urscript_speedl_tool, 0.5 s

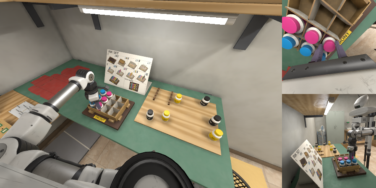R -279 523 415, 0 100 -1, 37 -1 -93, 40. Base. Head 14 46. Camera 622, 0 72 70, 100 0 0

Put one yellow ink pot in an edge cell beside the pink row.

speedl(in_tool([0.004, 0.001, -0.037, 0.00, 0.00, 0.00]), a=5)
rq_move(130)
set_base([0.000, 0.000, 0.000])
set_head([0.00, 0.00])
